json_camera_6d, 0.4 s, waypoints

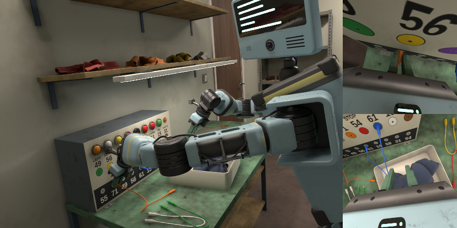R 95 95 1206, -40 78 48, 56 -22 80, 30. L -234 295 1044, -37 80 47, 55 -22 81, 11. Base. Camera 560, -10 -97 -20
{"right": {"position": [0.095, 0.095, 1.206], "rotation": [-0.730, -0.588, 0.348, 0.556, -0.215, 0.803], "gripper": 0.030}, "left": {"position": [-0.234, 0.295, 1.044], "rotation": [-0.750, -0.554, 0.362, 0.551, -0.220, 0.805], "gripper": 0.011}, "base": [0.000, 0.000, 0.000]}

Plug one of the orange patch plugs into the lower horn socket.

{"right": {"position": [0.093, 0.096, 1.208], "rotation": [-0.731, -0.586, 0.349, 0.556, -0.215, 0.803], "gripper": 0.030}, "left": {"position": [-0.236, 0.296, 1.045], "rotation": [-0.743, -0.568, 0.355, 0.551, -0.218, 0.805], "gripper": 0.000}, "base": [0.001, 0.000, -0.001]}
